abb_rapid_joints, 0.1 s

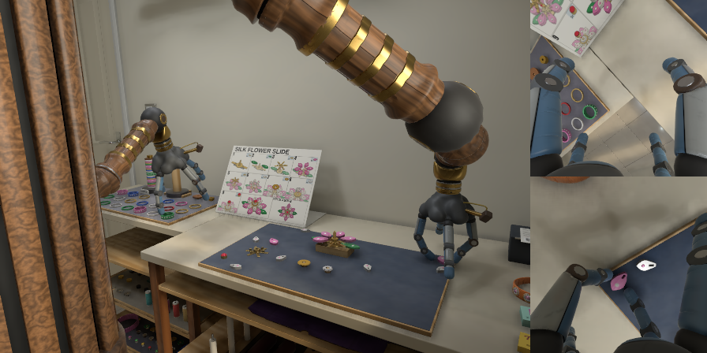R joints 55 54 -85 61 56 -77 -93, 727 -485 30, 0 0 -100, -22 98 0, 37, tips 0 -28 179, 146 0 157, 0 28 179, -146 0 158. L joints 6 0 10 120 5 -100 76, 582 353 144, 34 0 -94, 0 -100 0, 195, tips 0 110 179, 110 0 179, 0 -110 179, -110 0 179. Torso joints 492. Base. Camera -298 -603 470, 81 55 -21, 55 -83 -4
T_ROB_R: MoveAbsJ [54.6,54.2,-85.4,61.4,56.0,-76.9,-93.4], vmax, fine, tool0;
T_ROB_R: g_MoveTo 36.5;
T_ROB_R: Set_thumb [0.0,-28.2,178.8];
T_ROB_R: Set_index [146.2,0.0,157.4];
T_ROB_R: Set_middle [0.0,27.9,178.7];
T_ROB_R: Set_ring [-145.8,0.0,157.6];
T_ROB_L: MoveAbsJ [6.1,-0.4,9.6,120.2,5.5,-100.3,76.2], vmax, fine, tool0;
T_ROB_L: g_MoveTo 195.4;
T_ROB_L: Set_thumb [0.0,109.8,178.8];
T_ROB_L: Set_index [109.7,0.0,178.9];
T_ROB_L: Set_middle [0.0,-109.8,178.8];
T_ROB_L: Set_ring [-109.8,0.0,178.8];
Set_torso [492.3];
Set_base [0.0,0.0,0.0];

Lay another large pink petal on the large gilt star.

T_ROB_R: MoveAbsJ [54.6,54.1,-85.5,61.5,55.9,-76.8,-93.4], vmax, fine, tool0;
T_ROB_R: g_MoveTo 31.4;
T_ROB_R: Set_thumb [0.0,-24.1,178.7];
T_ROB_R: Set_index [146.5,0.0,157.6];
T_ROB_R: Set_middle [0.0,24.4,178.7];
T_ROB_R: Set_ring [-145.6,0.0,157.6];
Set_base [-0.1,0.0,0.0];
